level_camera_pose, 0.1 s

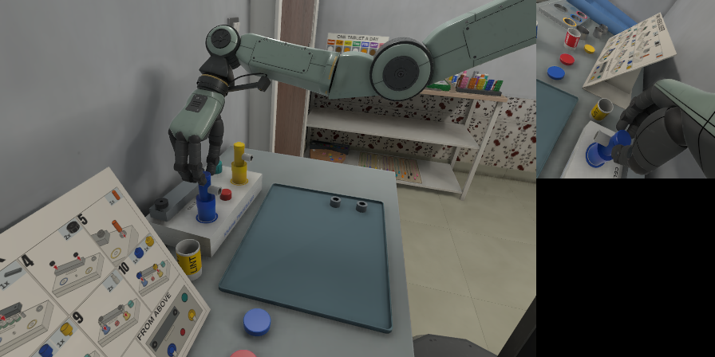R -122 321 595, 1 100 1, -47 2 -88, 21, tips 20 37 148, 31 77 149, 8 77 149, -13 52 68. Base. Camera 1291, 2 49 87, 100 -4 0
R469580399501600501453502412021t500500500i500500500m500500500r500500500 B500500500

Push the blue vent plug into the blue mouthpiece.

R470581399497600498453497412006t501509497i500497499m500496498r499499500
